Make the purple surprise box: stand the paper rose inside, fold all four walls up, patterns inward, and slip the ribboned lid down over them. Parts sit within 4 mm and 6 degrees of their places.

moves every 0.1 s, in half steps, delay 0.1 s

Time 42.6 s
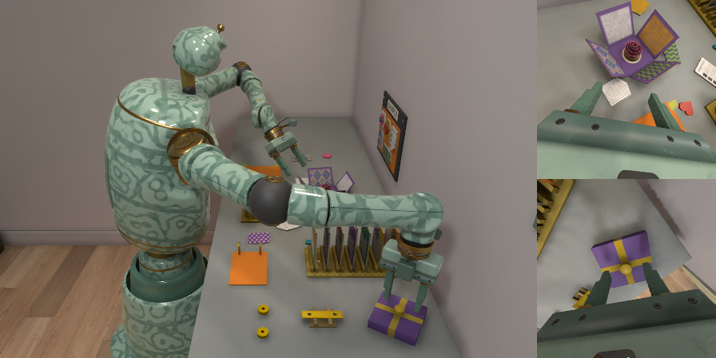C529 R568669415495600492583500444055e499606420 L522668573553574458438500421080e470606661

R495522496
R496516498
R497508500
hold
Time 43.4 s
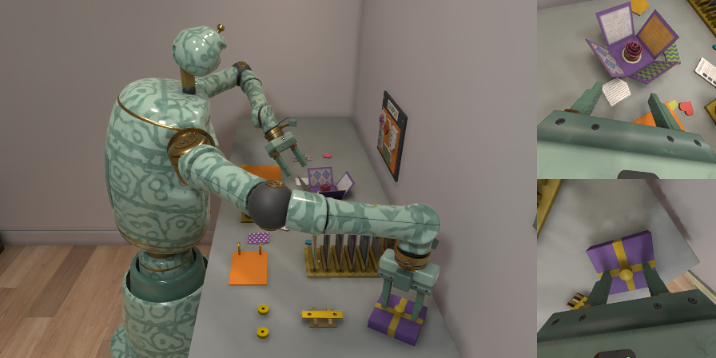C529 R567674415495600493583500445024e498607420 L522668573553574458438500421080e470606661

hold
hold
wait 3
R499492498
R499484498
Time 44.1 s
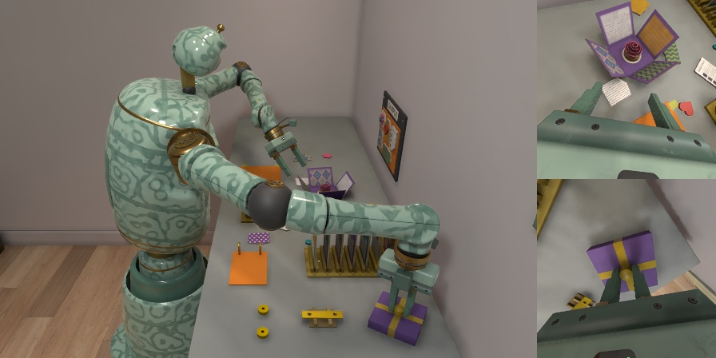C529 R567673415495600493583500445021e498607420 L522668573553574458438500421080e470606661

R498470501
R499456506500498500500
R498438514501492502500
R497424520501488502500
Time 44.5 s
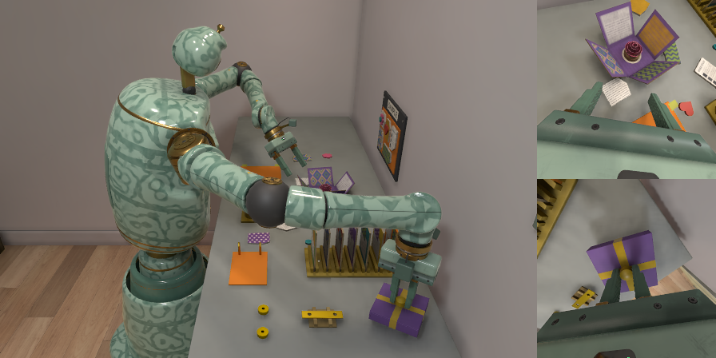C529 R567664416495600493585501447021e497604420 L522668573553574458438500421080e470606661

R496414528502486503500
R498408537504482502500
R499406541504480502500e505452516
R497410545504478505500
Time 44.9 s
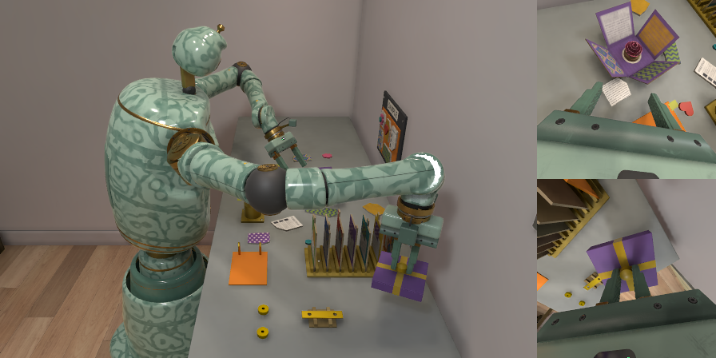C529 R567645424495600495591503459021e498596422 L522668573553574458438500421080e470606661

R496422554506472505500
R496438564508468504500
R494456578508462504500
R494474590509456506500
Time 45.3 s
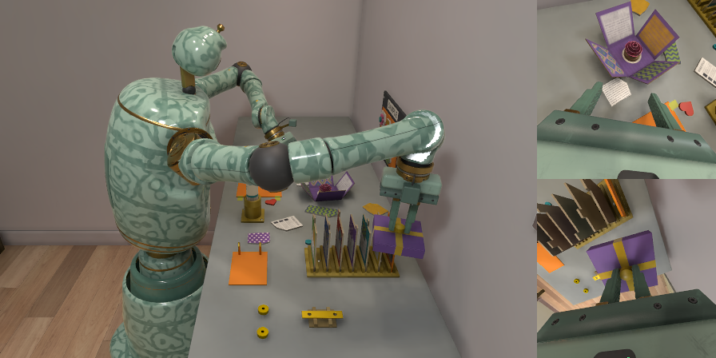C529 R566631438492600499598507482021e500588426 L522668573553574458438500421080e470606661

R495488599512450506500
R495496602515448503500
R493498603515448503500
R493498606516448501500
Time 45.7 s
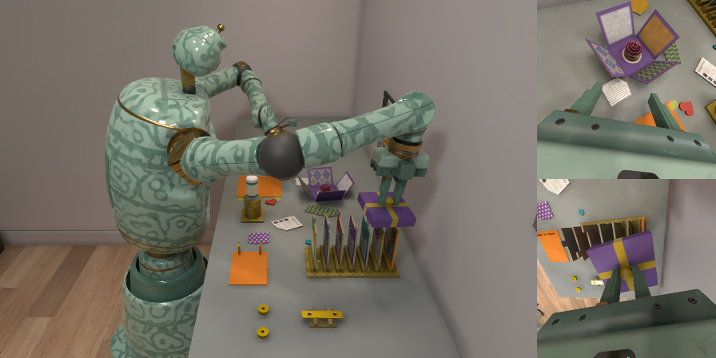C529 R565629460488599504597510522021e505586432 L522668573553574459438500421080e470606661

R494500608516448501500
R495500605517448499500
R495500605517448499500
R495500605517448499500
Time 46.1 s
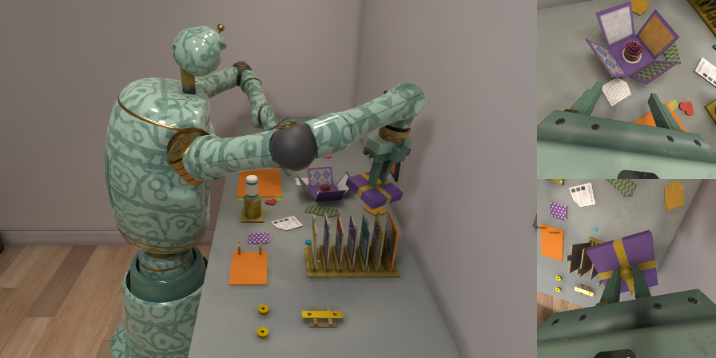C529 R564629483485598510581506559021e511585441 L522668573553574459438500421080e470606661

R495504605519450498500
R495512602518450497500
R497524598518452497500
R497534595519454495500
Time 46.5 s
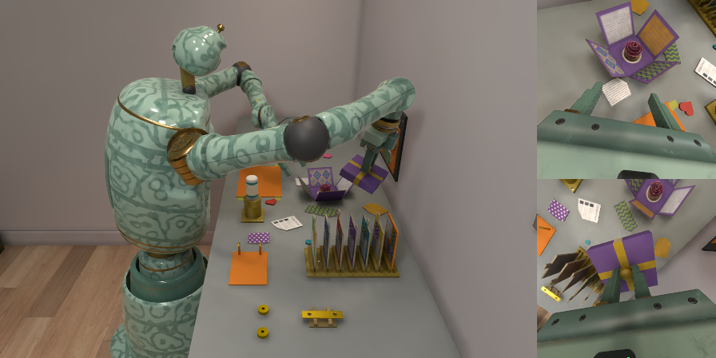C529 R563632506482597516552496585021e518587452 L522668573553574459438500421080e470606661

R496544591518456494500
R495552589518458494500
R495554589518460494500
R497554585518460494500
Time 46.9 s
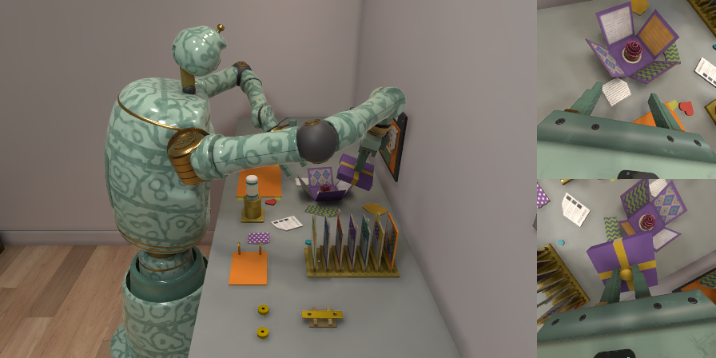C529 R563643526479595521521483596021e524594462 L522668573553574459438500421080e470606661

R497548572515466493500
R498538560514474495500
R499526541509482496500
R499516526505488496500
